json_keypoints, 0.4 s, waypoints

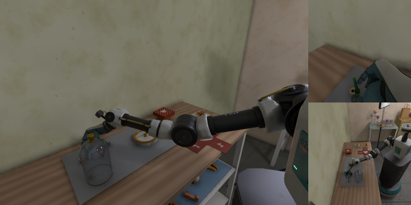R 795 -177 78, 23 63 -74, 94 -34 0, 14, tips 14 27 124, 15 67 125, 6 44 74, -10 40 66, -21 39 60. Base. Camera 321 293 540, 25 -89 -38, -97 -26 -3
{"arm": {"points": [767.9, -252.4, 167.1, 779.5, -171.4, 77.7, 811.2, -182.8, 77.8], "thumb": [14.5, 26.6, 124.5], "index": [15.0, 67.0, 125.5], "middle": [6.4, 43.6, 74.2], "ring": [-9.9, 39.8, 66.1], "little": [-21.5, 39.1, 59.7]}, "base": [0.0, 0.0, 0.000]}

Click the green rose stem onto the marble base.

{"arm": {"points": [767.8, -252.4, 166.8, 785.0, -173.4, 77.5, 805.5, -180.8, 77.6], "thumb": [15.5, 35.4, 124.6], "index": [16.0, 57.9, 125.6], "middle": [6.0, 43.7, 73.7], "ring": [-10.0, 39.9, 66.2], "little": [-21.0, 39.1, 60.0]}}
